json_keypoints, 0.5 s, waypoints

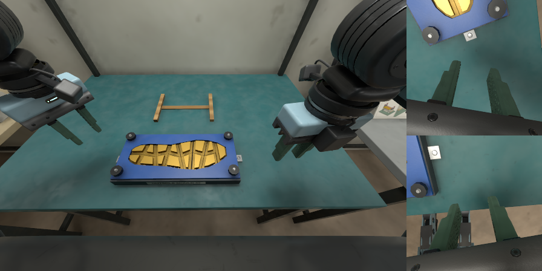R 362 -182 135, 0 -1 -100, 15 -99 1, 36. L 417 282 135, -1 1 -100, -84 54 1, 36. Base. Head 0 52. Camera 211 0 386, 62 0 -78, 0 -100 0
{"right": {"points": [362.2, -180.3, 255.4, 357.8, -154.3, 135.1, 366.0, -209.5, 135.8]}, "left": {"points": [418.4, 280.7, 254.9, 394.0, 296.8, 135.2, 440.9, 266.4, 134.6]}, "base": [0.0, 0.0, 0.000], "head": [0.000, 0.900]}

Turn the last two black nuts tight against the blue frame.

{"right": {"points": [359.9, -302.2, 256.1, 355.2, -276.7, 135.6, 363.5, -332.0, 136.6]}, "left": {"points": [361.8, 329.1, 255.9, 337.4, 345.2, 136.2, 384.4, 314.8, 135.6]}}
